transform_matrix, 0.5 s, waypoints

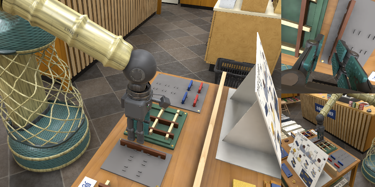R 877 -454 57, 0 1 -100, -2 -100 -1, 28. Camera 1062 -937 575, -28 76 -58, 93 36 2
matrix: 1.000 -0.022 -0.003 0.877 -0.022 -1.000 0.007 -0.454 -0.003 -0.007 -1.000 0.057; gripper: 0.028

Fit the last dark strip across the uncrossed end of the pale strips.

matrix: 1.000 -0.027 -0.001 0.872 -0.027 -1.000 0.006 -0.474 -0.002 -0.006 -1.000 0.055
